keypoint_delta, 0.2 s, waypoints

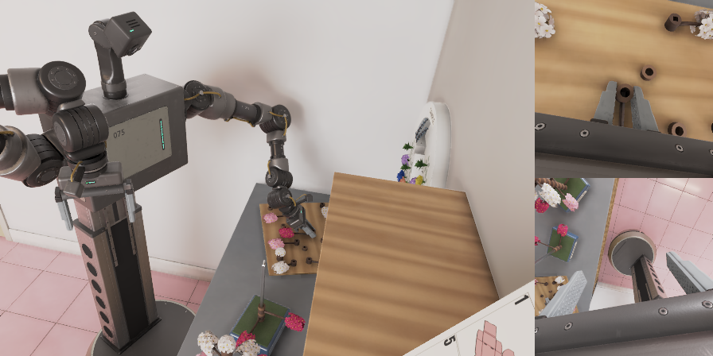R -317 547 665, 0 100 0, -96 0 -28, 110. L 227 1060 1254, 67 74 -3, -4 0 -100, 21. Base. Camera 1086, 2 54 84, 100 -5 0

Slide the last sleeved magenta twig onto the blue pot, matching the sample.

R500501500499499500499499499 L498470495499500504499500495 B500500499
